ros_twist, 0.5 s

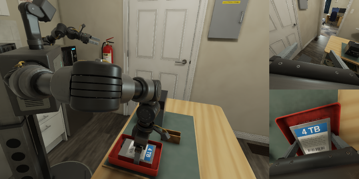R 462 -411 880, -9 7 -99, -56 -83 0, 102. L 376 453 1260, 95 -15 -29, -20 -97 -16, 110. Camera 288 -846 1354, 29 88 -38, 95 -30 3

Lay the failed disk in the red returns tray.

right_twist: {linear: {x: 0.001, y: 0.001, z: -0.015}, angular: {x: 0.00, y: 0.00, z: 0.00}}
right_gripper: {position: 0.090}
left_twist: {linear: {x: 0.000, y: 0.000, z: 0.000}, angular: {x: 0.00, y: 0.00, z: 0.00}}
left_gripper: {position: 0.110}
